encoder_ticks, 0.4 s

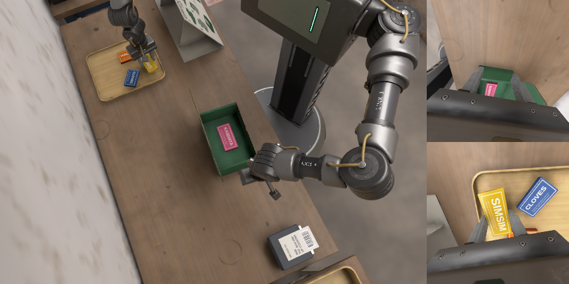R joints 73 68 -123 100 -43 -14 44, 350 -504 53, 0 0 -100, 96 -28 0, 44. L joints 90 27 -119 102 -53 -3 41, 493 171 161, 0 -16 -99, 85 -52 9, 61. Torso joints 866. Base. Camera 760 319 1325, -23 -27 -94, -65 76 -6
2884,2824,651,3186,1557,1892,2553,44,3069,2357,699,3206,1447,2012,2510,61,866,0,0,2048

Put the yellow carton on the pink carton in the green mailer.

2921,2823,672,3272,1485,1855,2648,38,3068,2359,699,3206,1448,2012,2508,61,866,0,0,2048
